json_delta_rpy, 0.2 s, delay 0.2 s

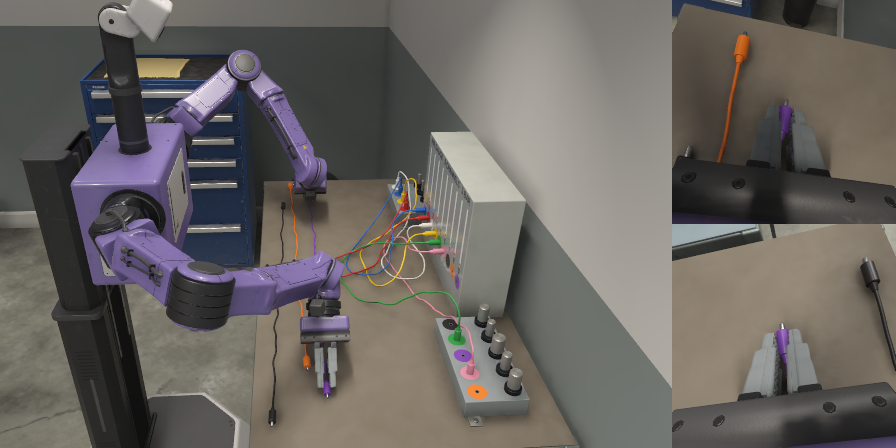R 443 -389 868, 0 -71 -70, -100 0 0, 12. L 441 406 868, 0 71 -71, 100 0 0, 12. Base. Camera 382 -1207 1684, 8 87 -50, 100 -8 2

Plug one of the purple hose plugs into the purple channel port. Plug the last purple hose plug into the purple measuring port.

{"right": {"position": {"x": 7.5, "y": 4.3, "z": 15.5}, "rotation": {"roll": 4.7, "pitch": -2.0, "yaw": -2.1}, "grip": 0.00}, "left": {"position": {"x": 9.6, "y": -27.8, "z": 19.1}, "rotation": {"roll": -1.6, "pitch": -1.8, "yaw": -4.6}, "grip": 0.00}}
